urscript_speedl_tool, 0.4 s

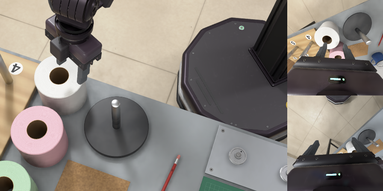R -30 742 683, 0 100 0, 43 0 -90, 110. L -116 856 450, -12 98 -12, 71 0 -70, 53. Camera 1020, 4 91 41, 100 -4 0

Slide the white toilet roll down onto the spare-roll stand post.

speedl(in_tool([-0.001, -0.001, 0.000, 0.00, 0.00, 0.00]), a=5) # right
rq_move(0) # right
speedl(in_tool([-0.010, 0.000, 0.115, -0.01, 0.02, 0.00]), a=5) # left
rq_move(133) # left
